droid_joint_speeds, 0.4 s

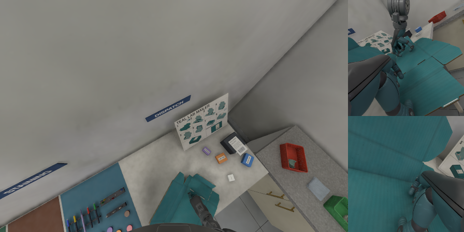R joints -33 43 -63 101 -66 -38 87, 30 -125 4, 0 0 -100, 87 50 0, 35, tips 14 12 111, 15 82 112, 6 44 74, -10 40 66. L joints -34 19 -92 58 -108 -72 126, -179 29 14, 28 -18 -94, -80 50 -33, 33, tips 14 -15 111, 15 -82 113, 6 -44 74, -10 -40 66. Torso joints 639. Base. Head 0 66. Camera 219 0 930, 41 0 -91, 0 -100 0

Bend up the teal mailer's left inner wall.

[0.01, -0.02, 0.00, -0.04, -0.02, 0.01, 0.02, 0.62, 0.002, -0.002, 0.002, 0.003, 0.000, 0.002, 0.000, 0.000, 0.000, 0.000, 0.000, 0.000, -0.11, -0.05, -0.05, -0.13, -0.04, -0.14, 0.03, 0.59, 0.001, 0.004, 0.002, 0.000, 0.000, 0.000, 0.000, 0.000, 0.000, 0.000, 0.000, 0.000, 0.000, 0.000, 0.000, 0.000, 0.00, 0.00]
